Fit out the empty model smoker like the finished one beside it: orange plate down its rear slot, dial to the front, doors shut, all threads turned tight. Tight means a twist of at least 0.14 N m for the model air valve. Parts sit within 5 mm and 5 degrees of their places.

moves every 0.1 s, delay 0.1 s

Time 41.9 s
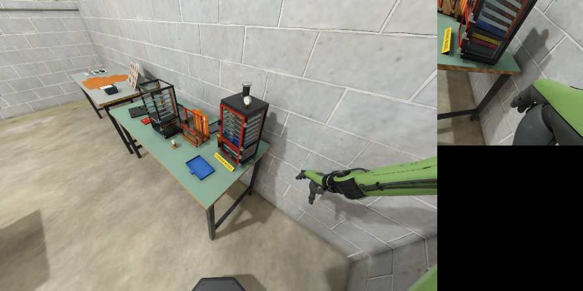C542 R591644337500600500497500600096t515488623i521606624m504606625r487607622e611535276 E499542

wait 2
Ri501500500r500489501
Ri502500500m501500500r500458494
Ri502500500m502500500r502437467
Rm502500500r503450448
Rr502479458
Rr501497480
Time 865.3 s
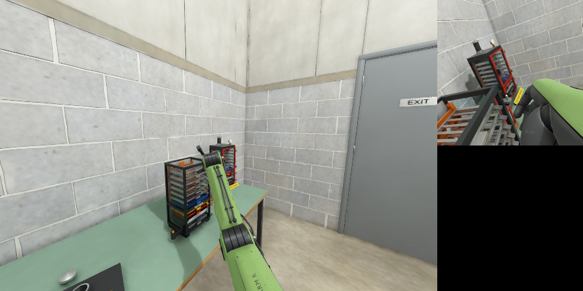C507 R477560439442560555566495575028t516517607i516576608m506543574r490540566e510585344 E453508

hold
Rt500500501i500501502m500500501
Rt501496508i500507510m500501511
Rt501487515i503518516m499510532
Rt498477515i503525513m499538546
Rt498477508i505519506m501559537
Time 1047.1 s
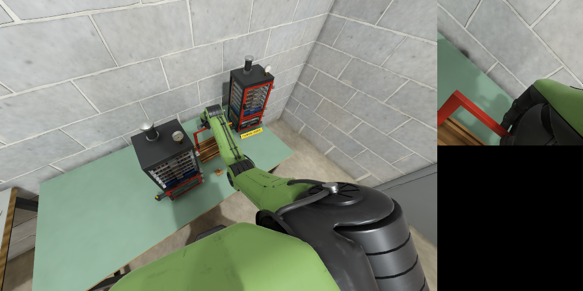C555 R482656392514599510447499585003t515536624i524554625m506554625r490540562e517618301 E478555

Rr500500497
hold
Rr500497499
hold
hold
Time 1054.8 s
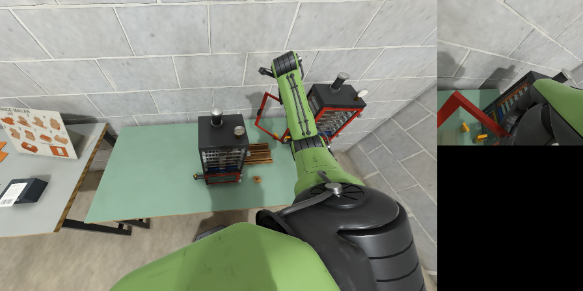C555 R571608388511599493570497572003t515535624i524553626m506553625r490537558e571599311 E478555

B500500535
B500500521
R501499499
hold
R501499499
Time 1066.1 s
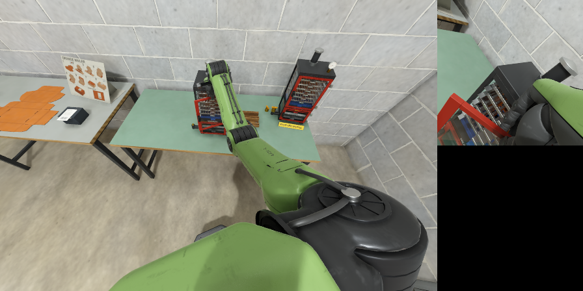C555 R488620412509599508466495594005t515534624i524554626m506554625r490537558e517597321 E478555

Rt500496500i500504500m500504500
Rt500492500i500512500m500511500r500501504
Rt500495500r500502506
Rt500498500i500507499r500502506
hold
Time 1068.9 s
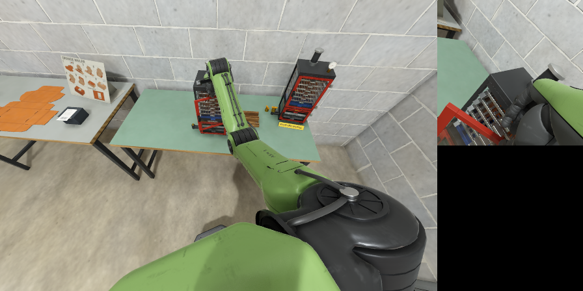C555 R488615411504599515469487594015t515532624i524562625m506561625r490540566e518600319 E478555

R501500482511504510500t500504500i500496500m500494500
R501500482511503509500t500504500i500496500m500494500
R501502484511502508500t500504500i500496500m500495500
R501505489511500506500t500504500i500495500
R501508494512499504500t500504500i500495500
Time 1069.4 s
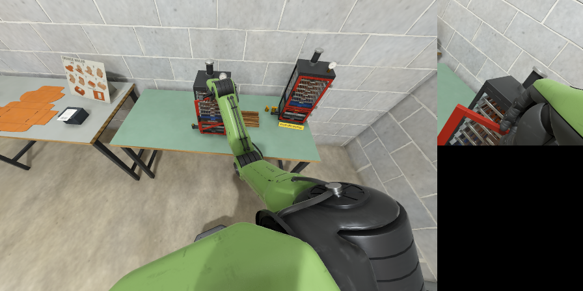C555 R488616403490593534479465591001t515538624i524556625m506552626r490540566e524615306 E478555

R501509496512498503500t500501500i500499500m500498500
R501508495512498502500t500506498i499498499m500496498r500500499
R501507496511498502500t501513495i498495497m499493496r500500497
R500506498511498502500t502519493i498492497m499491495
R499505502509498502500t501510497i499496499m499496498r500500497
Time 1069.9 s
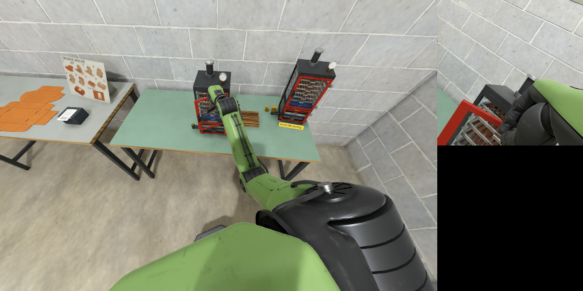C555 R488619401483584552479446581000t515542624i523552625m506550625r490540565e529623296 E478555

R497505506508499502500t500502499i500499500m500499499r500500497
R496505509507499502500r500500497
R496505511507499501500t500502499r500501498
R495503516506499501500
R493501521504500502500
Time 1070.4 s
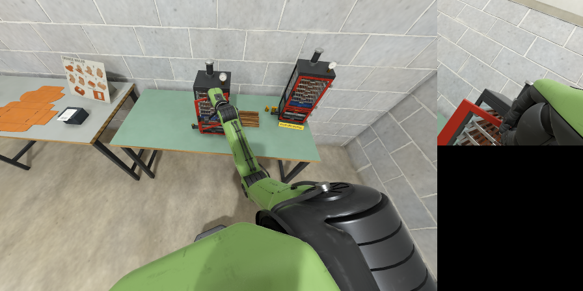C555 R487621405479575563479434572000t516542624i524552625m506550625r490540560e530625293 E478555

R493501524
R495500524r500500501
R497500519500501501500
R499499514
R500500509
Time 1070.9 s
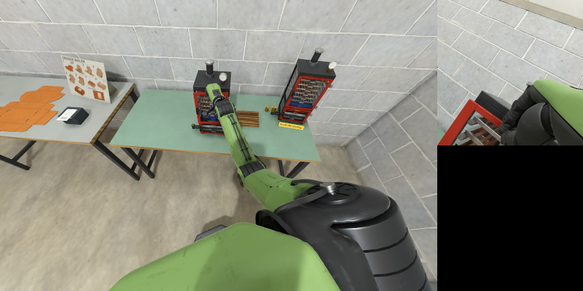C555 R484622416478572566481431570000t516542624i524552625m506550625r490541560e526620301 E478555

R501499507
R501500504
hold
R500500501500500500500
hold
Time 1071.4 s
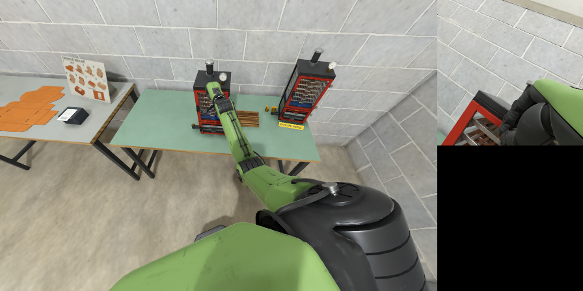C555 R484622419478572566482431570000t516542624i524552625m506549624r490541560e526618304 E478555

R500500500
R499498494t500503499
R498496488500499500500m499500500
R498494481
R498492477500499500500
R498493479t500503499m500498500
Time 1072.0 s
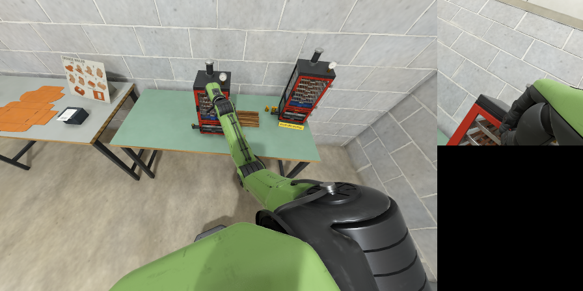C555 R484620413477572566481431570000t516542624i524552625m506550625r490541560e526620300 E478555

R498495484499499500500
R499498491
hold
hold
hold
R507491504499502501500t500500499i500502500m501502499
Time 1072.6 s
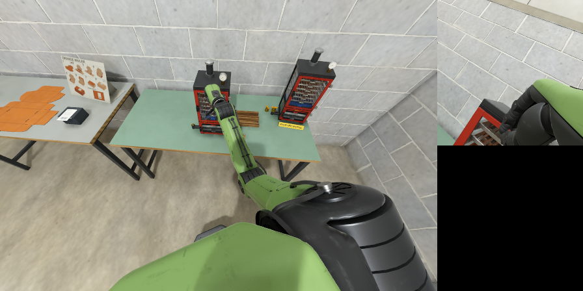C555 R483618408477573565480431570000t516542624i524552625m506550625r490541560e527623296 E478555

R515481508497504501500t499489501i501510501m501511501r500500502
R525469512496506501500t500478501i502523501m501523501r500499505
R531464512494508501500t500474500i500519500m500525500r500499505
R536459510494509502500t500482500i499516500m500519500
R537458508494510502500i499509500
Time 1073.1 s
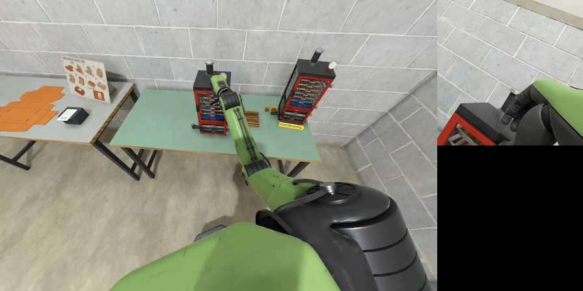C555 R492608412480576562487435575033t515523625i525571626m507570626r490540565e532619303 E478555

R538457505494511503500m500504500
R538457502494512503500
R538459498495512504500
R536462496495512504500
R529470495496510503500
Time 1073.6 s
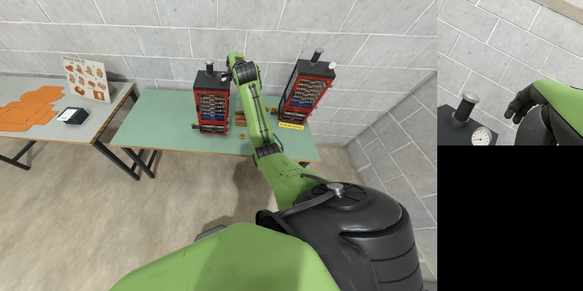C555 R511587413487581557505443582051t515514625i524579626m507580626r490540566e540609314 E478555

R521478496498507502500
R511489497499504501500
hold
hold
hold
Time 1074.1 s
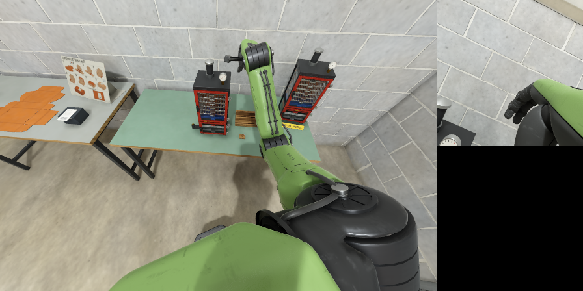C555 R520577412490583555517447583051t515514625i524580626m507580626r490540566e545603318 E478555

B503500500
R500500500 B511500498
B523500497
B536500494
B547500493
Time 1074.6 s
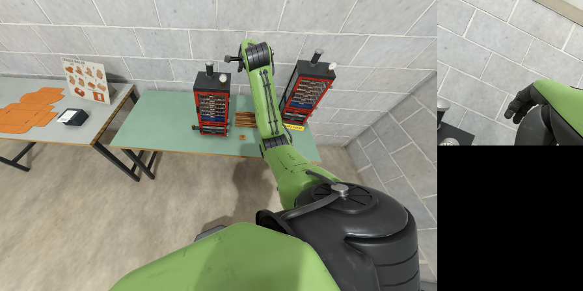C554 R520576412490583555517446583051t515514625i524580626m507580626r490540566e544603320 E478555

B556499491
B562499490
B567499490
B569499491
B569499490
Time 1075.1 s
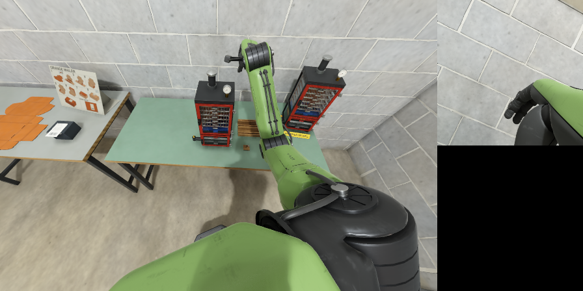C555 R521577412490583555517447583051t515514625i524580626m507580626r490540566e545603319 E478555

B566499491
B561500492
B554500493
B544500493
B533500494
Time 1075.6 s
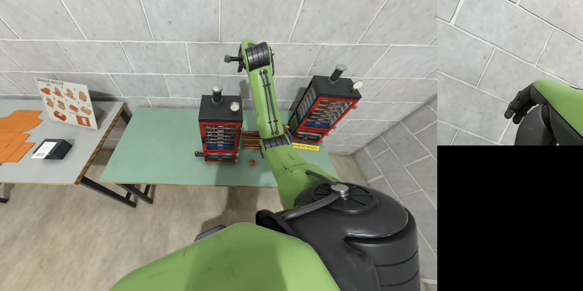C555 R521577412490583555516447583051t515514625i524580626m507580626r490540566e545603318 E478555

B520500497
hold
hold
hold
hold
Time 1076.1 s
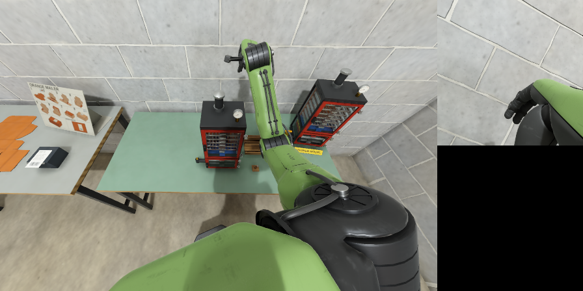C555 R521577412490583555517447583051t515514625i524580626m507580626r490540566e545603318 E478555

hold
hold
B503500498
B512500491
B524500482
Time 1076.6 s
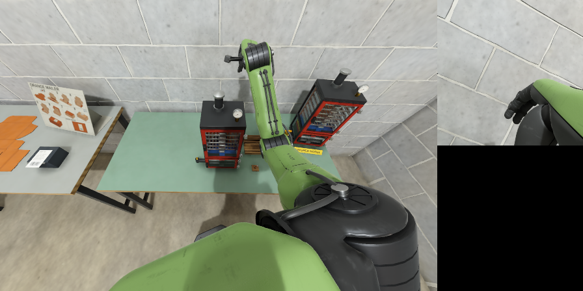C555 R521577412490583555517447583051t515514625i524580626m507580626r490540566e545603318 E478555

B536499472
R499504506 B547498464
B556498457
B563497454
R501500500 B567497450
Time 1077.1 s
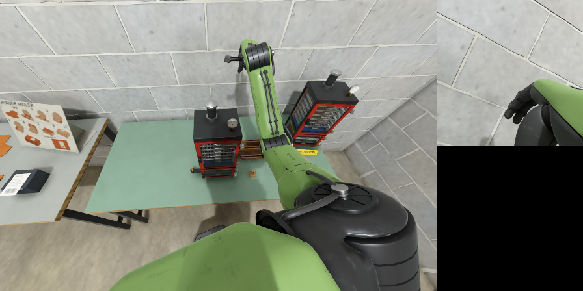C555 R521577412490583555517447583051t515514625i524580626m507580626r490540566e545603319 E478555

B570497448
B569497449
B567497450
B562497453
B555498459
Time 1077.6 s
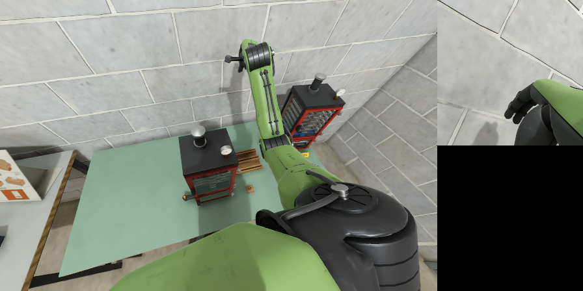C555 R521577412490583555517447583051t515514625i524580626m507580626r490540566e546603318 E478555

B546498466
R500498498 B536499474
B524499483
R499498498 B511499492
hold
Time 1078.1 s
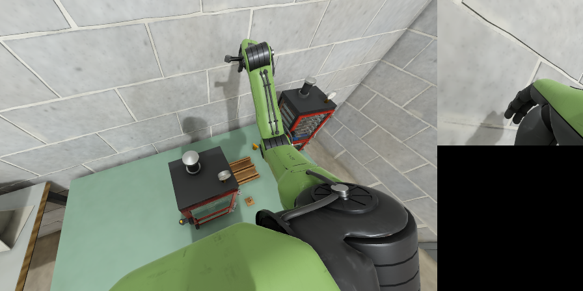C555 R521577412490583555517447583051t515514625i524580626m507580626r490540566e545603317 E478555

hold
hold
hold
hold
hold
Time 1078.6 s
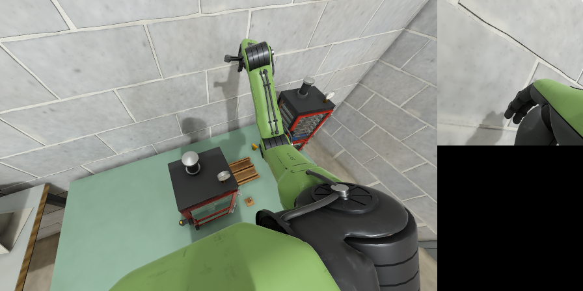C555 R520577412490583555517447583051t515514625i524580626m507580626r490540566e545603319 E478555

hold
hold
hold
hold
R500501500 B500500500
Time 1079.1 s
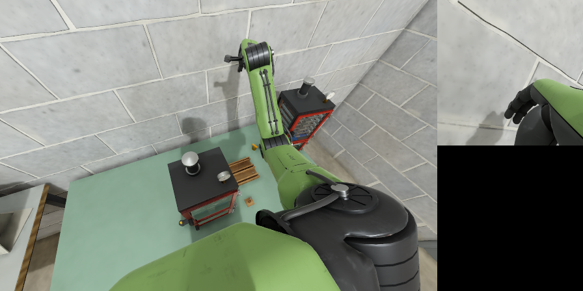C555 R521577412490583555517447583051t515514625i524580626m507580626r490540566e545603319 E478555

R500504500e500504500
R500509500e500510500
R499515500e499516500
R499520500e500520500
R500525500e501524498
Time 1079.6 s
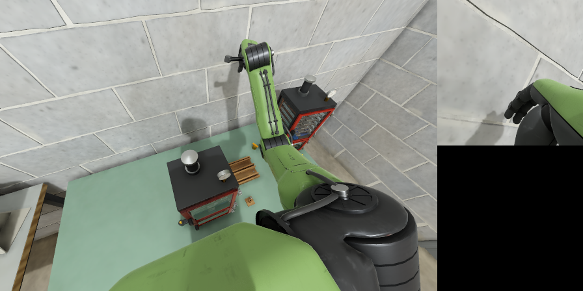C555 R521577412490583555517447583051t515514625i524580626m507580626r490540566e545603319 E478555

R500528500e502525497
R500525500e501524498
R500523500e500522500
R499522500e500522500
R499522500e500522500
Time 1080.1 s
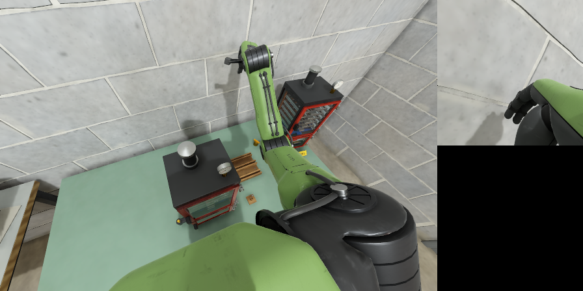C555 R521579412490583555516447583051t515514625i524580626m507580626r490540566e545604318 E478555

R499522500e500522500
R500521500e500522500
R500521500e500522500
R500522499e500522500
R500522499e500522500
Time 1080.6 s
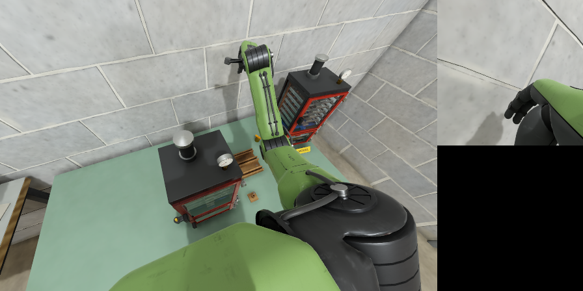C555 R521579412490583555516447583051t515514625i524580626m507580626r490540566e545604318 E478555

R500522500e500522500
R499522500e500522500
R499522500e500522500
R499522500e500522500
R500522500e500522500
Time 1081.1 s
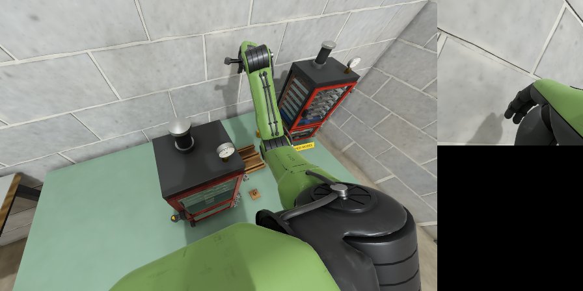C555 R520579412490583555516447583051t515514625i524580626m507580626r490540566e545604318 E478555

R500521500e500522501
R500518500e499521502
R500513500e498516503
R499507500
hold
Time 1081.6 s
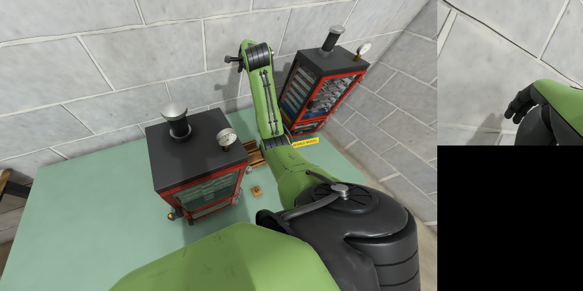C555 R521577412490583555517447583051t515514625i524580626m507580626r490540566e545603318 E478555

hold
hold
hold
R504511501497501500500
R508523501495502499500
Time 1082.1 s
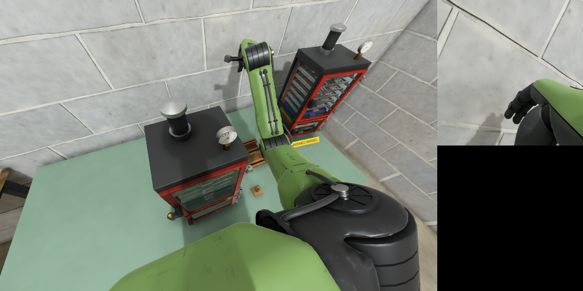C555 R520577412490583555516447583051t515514625i524580626m507580626r490540566e545603318 E478555

R513536501492504499500
R517543501490505498500
R520548500488505498500
R521550498488505498500
R522549495488506498500
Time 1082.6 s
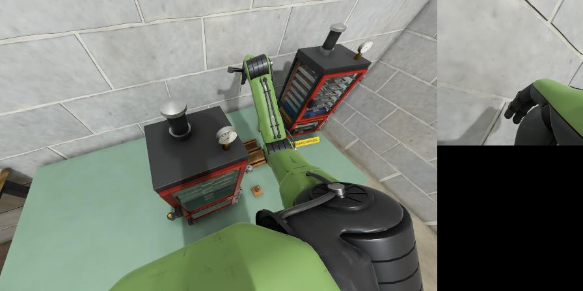C555 R527595412495590543521459589051t515514625i524580626m507580626r490540566e548606315 E478555

R523549494488506498500
R524547492489506498500
R524547490489506498500
R525546488489506497500
R526545486489506497500
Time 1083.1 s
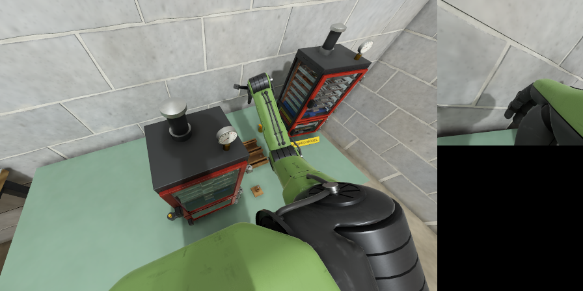C555 R539620408502597524529477593051t515514625i524580626m507580626r490540566e554610310 E478555

R527544484489506497500
R527543483489507497500
R526540482489507497500
R525537481490506497500
R521529484492505497500
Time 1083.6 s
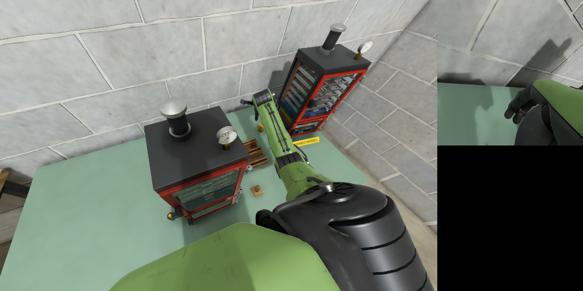C555 R553643399508600504539493592051t515514625i524580626m507580626r490540566e559613305 E478555

R515519489495503498500
R508510494497502499500
R503505497
hold
hold
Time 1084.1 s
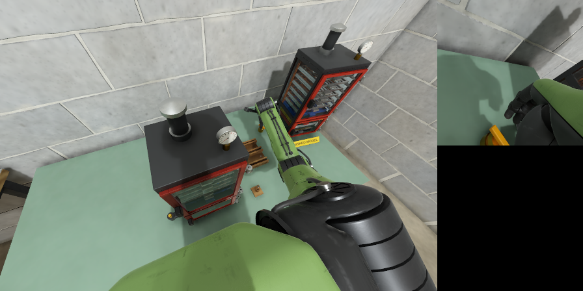C555 R560652394511599494544500590051t515514625i524580626m507580626r490540566e561614302 E478555

R500499500
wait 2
R500502500500499500500
R500506500500498499500
R500511500500498500500
R500514500501499501500
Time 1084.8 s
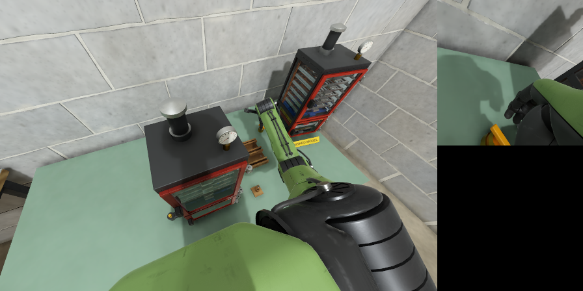C555 R560654394512599495542500591051t515514625i524580626m507580626r490540566e561614302 E478555

R500516500
R500517500501500502500
R500516499
R500514499
R500508499
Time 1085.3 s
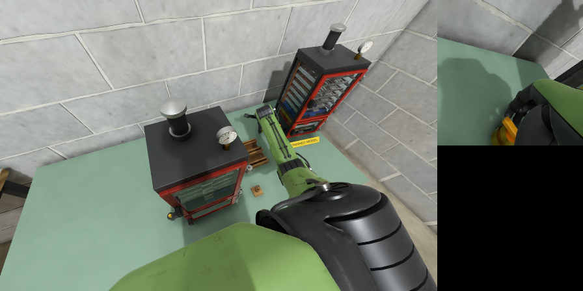C555 R560662394509599496542500591051t515514625i524580626m507580626r490540566e561616300 E478555

R500503500
hold
hold
Rt500506500i500495500m500495500
Rt500507500
Ri500494500m500494500
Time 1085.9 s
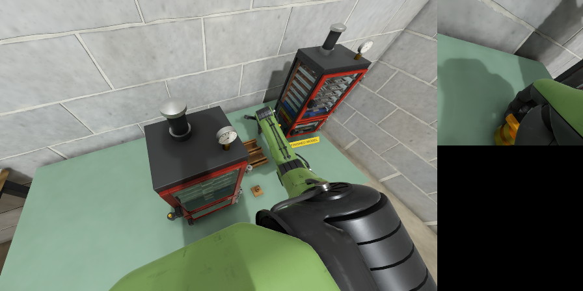C555 R560663394509600496542500591046t515517625i524577626m507578626r490540566e560616300 E478555

Rt500505500i500493500m500494500
Rt500504500i500493500m500494500
Rt500504500i500493500m500494500
Rt500505500i500493500m500494500
Rt500505500i500493500m500494500
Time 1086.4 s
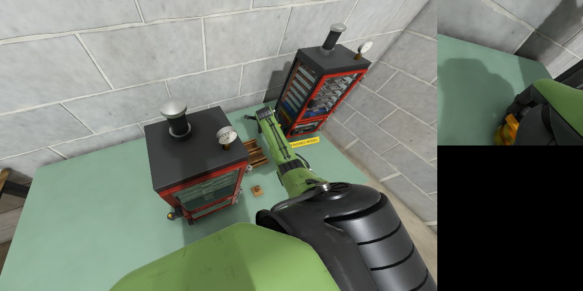C555 R560663394509600496542500591029t515524625i524567626m507568626r490540566e560616300 E478555

Rt500501499i500499499m500494499
Rt501508498i499495498m500497498
Rt502521494i498490496m499493496r500501498
Rt503530490i498485495m499489495r500500497
Rr500500497
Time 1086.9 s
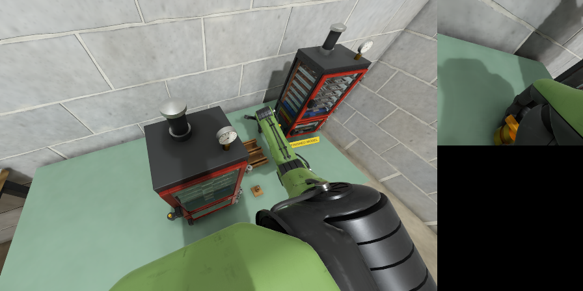C555 R560663394509600496542500591024t515526624i524564625m506565625r490541565e560616300 E478555

Ri497485495m500488495r500500497
Rt503528490i497484495r500500497
Rr500500497
Rt503529490m499487495r500500497
Rr500497498
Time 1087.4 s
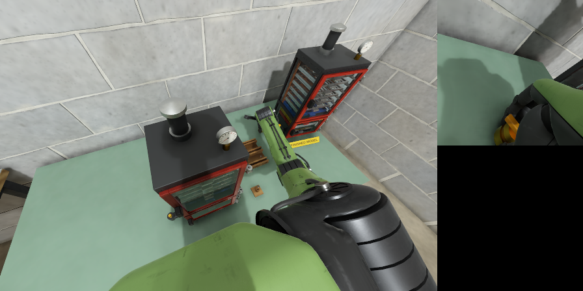C555 R560663394509600496542500591023t515527624i525564626m507565625r490540560e560616300 E478555

hold
hold
hold
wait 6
R499490500
R499481501500501499500
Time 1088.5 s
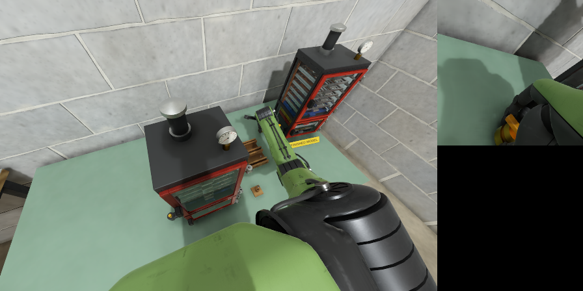C555 R560663394509599496542500591022t514527624i525564626m506565625r490537558e560616300 E478555

R499473501499500498500
R499471500499500498500
R499473500499500498500
R500478499499500498500
R500487499
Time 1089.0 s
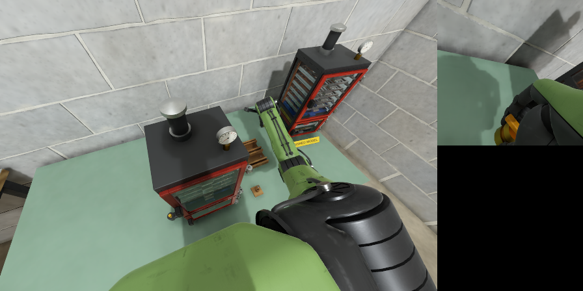C555 R560650394512599495542499591022t514527624i525564626m506565625r490537558e561614302 E478555

hold
R500499500
hold
R498499500
R490498497499498500500
R479496493499495501500
R467494488500492501500
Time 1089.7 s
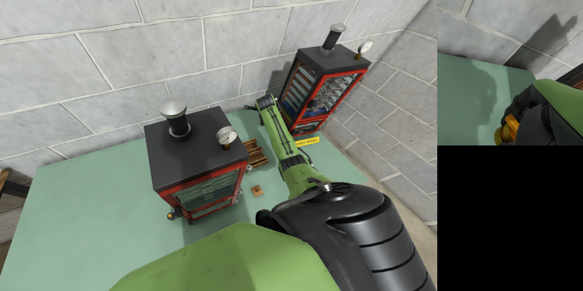C555 R558648393513599494541500591022t514527624i525564626m506565625r490537558e561614303 E478555

R459492485500490502500
R456490481500489502500
R455488478500488503500
R455487476500488503500
R457486475500488503500
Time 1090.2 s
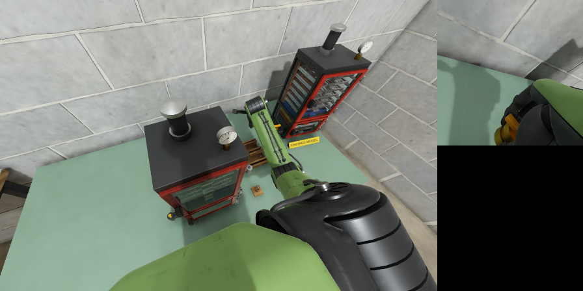C555 R539644385510599496525501597022t515527624i525564626m506565625r490537558e555619298 E478555

R460485473500488503500
R464485473500489503500
R472487478500492503500
R481491484500494502500
R490495491
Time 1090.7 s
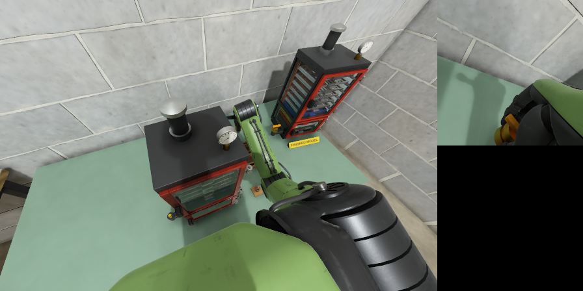C555 R521636372506600499506501600022t514527624i525564626m506565625r490537558e547625292 E478555

hold
hold
hold
B500500499
B498500495
B496500489
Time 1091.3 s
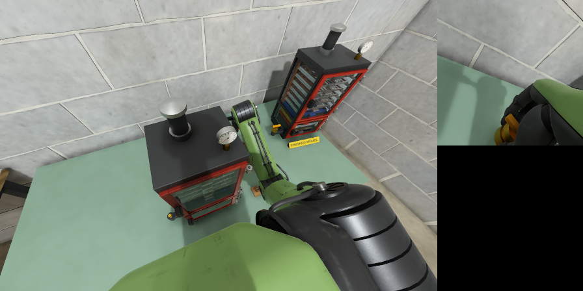C555 R518635370506600499503501600022t514527624i525564626m506565625r490537558e545625291 E478555

B494500482
B493500476
B491500471
B489500465
B487500459
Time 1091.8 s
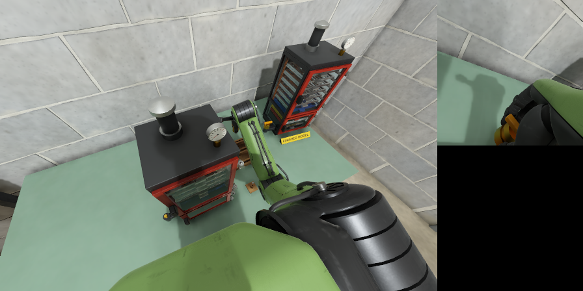C555 R518635370506600499503501600022t514527624i525564626m506565625r490537558e545625291 E478555

R501499499 B486501454
B484501449
B482501444
B480501440
R500499499501500500500 B479501435
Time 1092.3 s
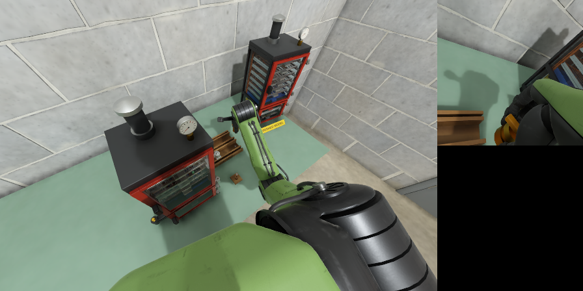C555 R518635370506600499503501600022t514527624i525564626m506565625r490537558e545625291 E478555

B478501431
B477502427
R500499500 B476502423
B475502420
B474502419
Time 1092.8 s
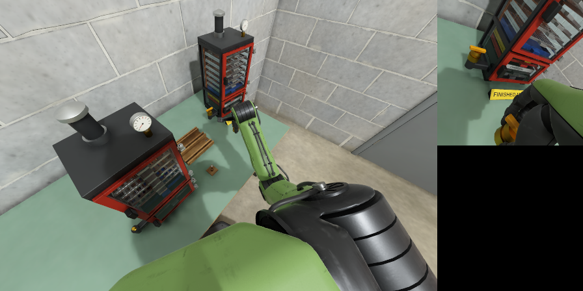C555 R518635370506600499503500600022t514527624i525564626m506565625r490537558e546626291 E478555

B472502416
B472502413
R501499499 B472503411
B472503409
B471503410
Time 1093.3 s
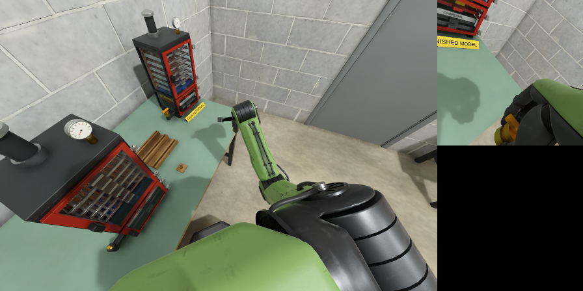C555 R518635370506600500503500600022t514527624i525564626m506565625r490537558e545626291 E478555

B470503411
B470503410
B471503410
B472503410
B472503412
